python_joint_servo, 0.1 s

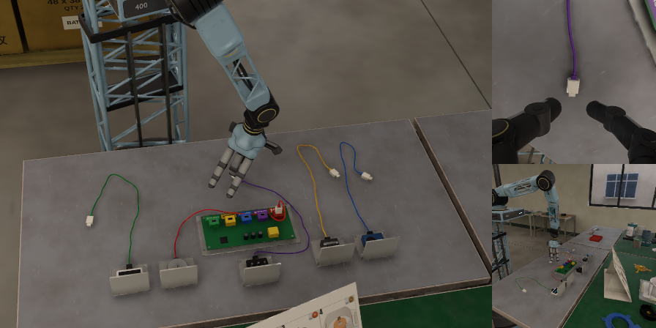R joints 9 71 27 118 97 -31 -38, 491 109 77, -15 -11 -98, 58 -82 0, 30, tips 0 -28 176, 30 122 159, 0 25 178, -30 125 157. Torso joints 779. Camera 1680 -547 1569, -59 33 -74, 45 89 4
arm.servo_j([0.161, 1.234, 0.470, 2.052, 1.693, -0.549, -0.668])
arm.gripper.move(0.030)
arm.move_thumb(0.000, -0.028, 0.176)
arm.move_index(0.030, 0.122, 0.159)
arm.move_middle(0.000, 0.025, 0.178)
arm.move_ring(-0.030, 0.125, 0.157)
torso.move(0.779)

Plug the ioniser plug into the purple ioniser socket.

arm.servo_j([0.136, 1.243, 0.421, 2.074, 1.499, -0.471, -0.473])
arm.move_thumb(0.000, -0.027, 0.176)
arm.move_index(0.030, 0.125, 0.157)
